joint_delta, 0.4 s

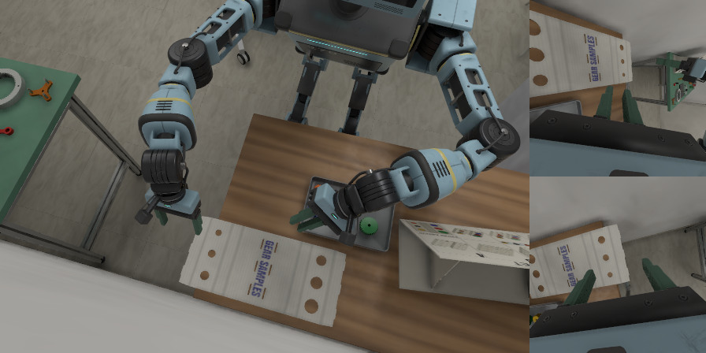R joints 132 18 -84 39 -95 81 19, 766 -223 944, 34 9 -94, 6 -100 -7, 83. L joints 127 31 -81 81 -81 54 43, 674 50 972, 38 -63 -68, -24 -77 59, 18. Torso joints 299. Base. Camera 887 71 1792, -34 -16 -93, -34 94 -3

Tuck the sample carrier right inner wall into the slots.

R501500499500498501500473 L520354461263489567572482 B500500500
